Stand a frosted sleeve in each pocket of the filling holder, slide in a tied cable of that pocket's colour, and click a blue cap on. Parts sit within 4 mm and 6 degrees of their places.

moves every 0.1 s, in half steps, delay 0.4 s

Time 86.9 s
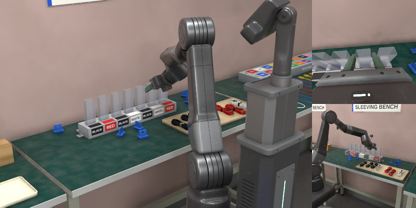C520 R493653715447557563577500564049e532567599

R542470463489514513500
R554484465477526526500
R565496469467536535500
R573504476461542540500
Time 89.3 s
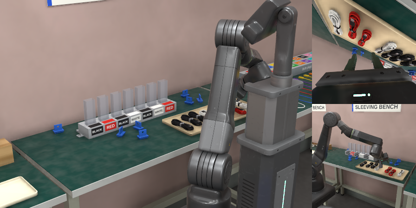C520 R580661706454565561444532424045e564571604

R528520505492514512500
R512510502
hold
R499498497500500500500
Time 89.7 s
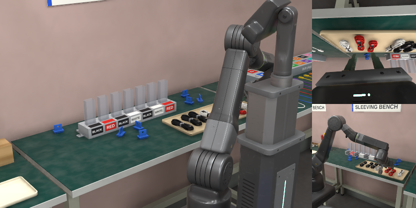C520 R593666708453564561422502438045e572577610

hold
hold
R498514499
R499530502500498500500
R499542502
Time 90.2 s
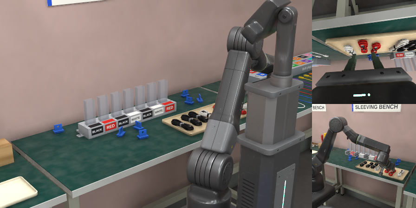C520 R595668708454564561420500440045e573578611

R500542500
R499532497
R499516497
R499506497
hold
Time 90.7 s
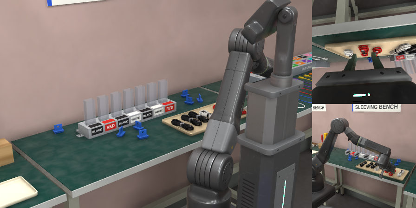C520 R595675709453564560421499439045e575581615

hold
R500498500500500500478
hold
hold
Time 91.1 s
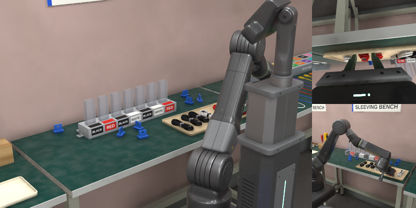C520 R595678709453564561421500439045e576582615

hold
hold
hold
hold
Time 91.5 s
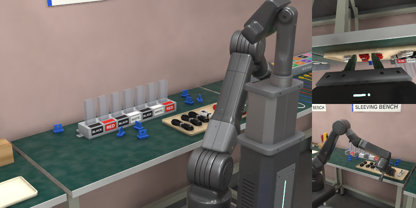C520 R595678709453564561421500439035e576582616

R499498497501500498491
hold
hold
R498500499
hold
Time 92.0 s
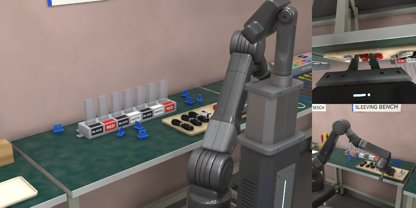C520 R595678709453564561421500439031e576582615

hold
R498500499
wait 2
R498478499
R496458501501498498500
R485444501506488489500
R472444501511476480500
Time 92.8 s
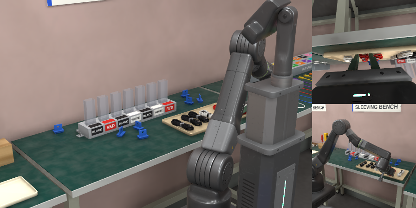C520 R595678709453564561421500439031e576581615

R455444502517462470500
R441446501521450463500
R430448502522444461500
R427450503522442461500
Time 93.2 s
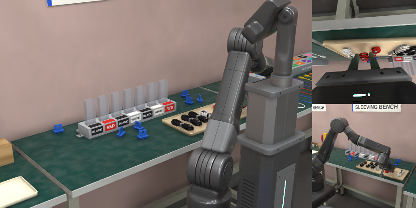C520 R592668709453565559427508432031e572578612

R427450505522440459500
R427452505522440461500
R427452505524440461500
R427454505525438464500
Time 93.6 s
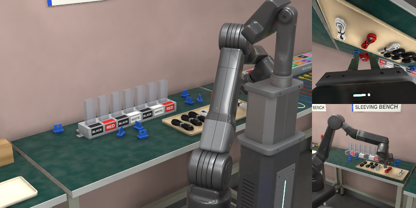C520 R580659709451570552459534415031e565574609

R426452507525438464500
R427454509522438465500
R427454509522438465500
R427454509524438466500
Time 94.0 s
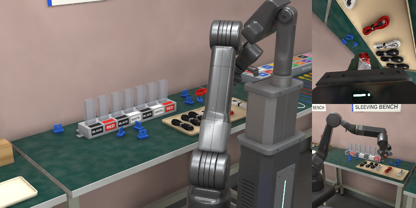C520 R562647711451577541518555418031e554570606

R425454511526438467500
R424456512526438467500
R425456515524438468500
R425456517524436468500
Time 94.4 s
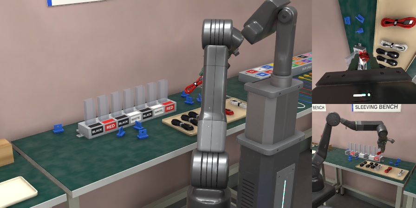C520 R547638713455583533565555449031e547570606

R422456518525436468500
R422456520525438468500
R422460524524438468500
R423464527524440468500
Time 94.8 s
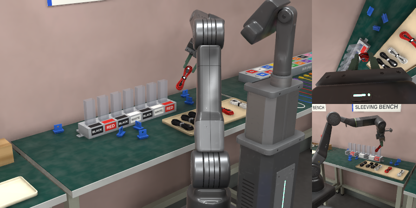C520 R530628716462588529591541496031e540570607

R430470527522448474500
R439476526517460480500
R454488525511474487500
R469496517506486494500
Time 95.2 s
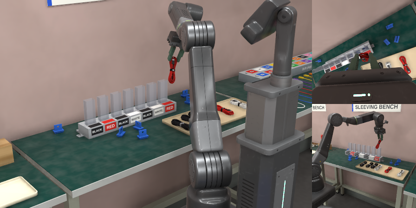C520 R514620722470591529588515544031e532573612

R485500508503494499500
hold
R501500498
hold
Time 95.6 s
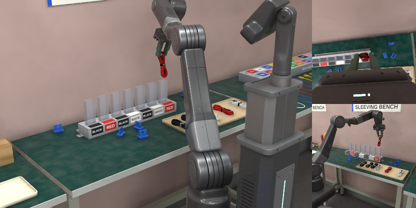C520 R503617727474591531577501563031e526577617

hold
hold
R501498498501500498500
hold
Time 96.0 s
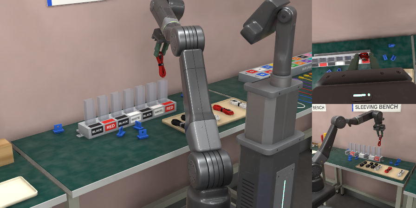C520 R502618728474591531577501564031e526577618

R498504499500500500500
R496512499
R496514501
R495510503
R494506506
R494504506501500503500
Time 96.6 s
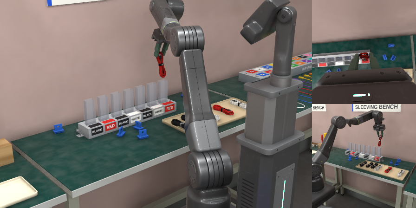C520 R502619728474591531577500564031e525578618

R496504501503500503500
R502506494505500504500
R510510484513500511500
R518518477520500517500
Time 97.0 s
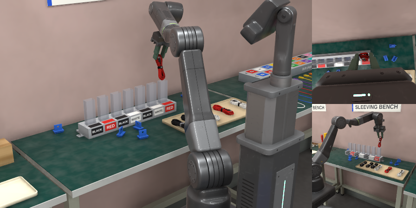C520 R501621729474591531577500564031e525579619

R520530471523500518500
R517546476520500515500
R511560485515500511500
R506564489510500508500
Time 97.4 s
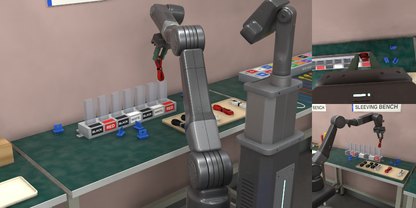C520 R502624728468587537577501564031e529573611

R503554492
R501540496
R501528498500500500500
R501514498
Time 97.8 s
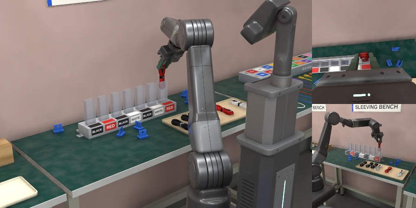C520 R505635724459578548577501564031e532569605

hold
R499500496
hold
hold
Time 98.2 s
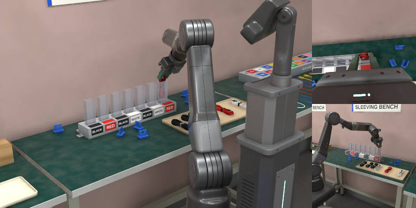C520 R506643724458577549577501564031e532570606

hold
hold
R501496498
R501496496
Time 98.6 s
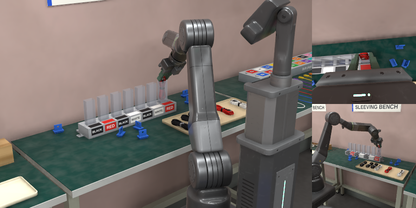C520 R506644724459577549577501564031e532570606

R501496496
hold
hold
hold
R501498498500500500511
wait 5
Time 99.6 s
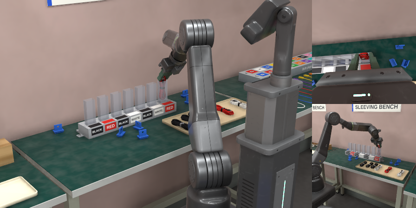C520 R506643724459577549577501564031e532570606

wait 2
R506480487501502503503
R513464479498506506500
R522466467492520516500
R525482462485532527500
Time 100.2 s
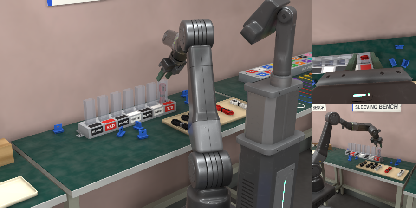C520 R506643724459577549577501564042e532570606

R531490453477544537500
R534496448473552544500
R533502446470554545500
R531508445468554546500
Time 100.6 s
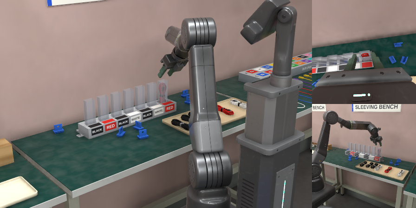C520 R509638719457575550583510555045e535567599

R529512444466554545500
R527516446466554545500
R524518447466552545500
R522522446466552545500
